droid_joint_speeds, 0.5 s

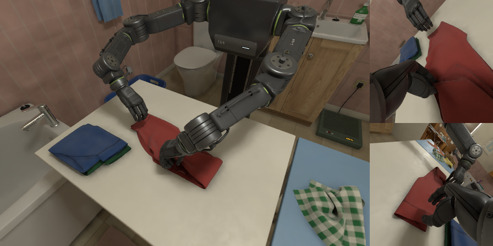R joints 77 40 -82 70 118 -65 -65, 587 -157 57, 1 8 -100, 9 99 8, 34, tips 13 16 104, 18 62 105, 4 63 105, -11 63 103, -23 65 91. L joints 80 9 -81 29 108 -68 -70, 669 69 32, 4 7 -100, -15 99 6, 5, tips 12 -30 104, 18 -48 106, 3 -48 106, -11 -48 103, -25 -51 93. Torso joints 640. Base. Camera 923 292 540, -57 -41 -71, -57 82 -2

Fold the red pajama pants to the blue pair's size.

[0.00, 0.00, 0.00, 0.00, 0.00, 0.00, 0.00, 0.58, 0.000, 0.000, 0.000, 0.000, 0.000, 0.000, 0.000, 0.000, 0.000, 0.000, 0.000, 0.000, 0.000, 0.000, 0.000, 0.00, -0.06, 0.04, -0.13, 0.01, 0.05, -0.08, 0.67, 0.000, 0.006, -0.001, 0.000, -0.005, -0.002, 0.000, -0.008, -0.002, 0.001, -0.005, -0.001, 0.002, -0.005, -0.002, 0.000, 0.000, 0.000, 0.000]
